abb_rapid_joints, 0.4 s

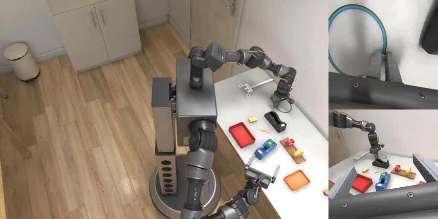R joints -30 59 16 137 -23 16 -129, 377 -260 1107, 53 84 -7, 85 -52 10, 110. L joints 71 23 -95 50 -69 -5 48, 613 297 812, 0 0 -100, -93 -37 0, 9. Torso joints 815. Base. Camera -26 -902 2415, -5 59 -80, 100 2 -5
T_ROB_R: MoveAbsJ [-30.5,59.4,16.0,136.9,-23.0,15.9,-128.8], vmax, fine, tool0;
T_ROB_R: g_MoveTo 110.0;
T_ROB_L: MoveAbsJ [71.4,22.9,-95.3,49.5,-69.3,-5.0,48.4], vmax, fine, tool0;
T_ROB_L: g_MoveTo 9.2;
Set_torso [814.6];
Set_base [0.0,0.0,0.0];

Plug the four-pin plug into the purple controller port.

T_ROB_R: MoveAbsJ [-30.5,59.4,16.1,136.9,-23.0,15.9,-128.8], vmax, fine, tool0;
T_ROB_L: MoveAbsJ [71.9,25.6,-94.7,55.7,-69.7,-7.2,49.3], vmax, fine, tool0;
T_ROB_L: g_MoveTo 4.4;
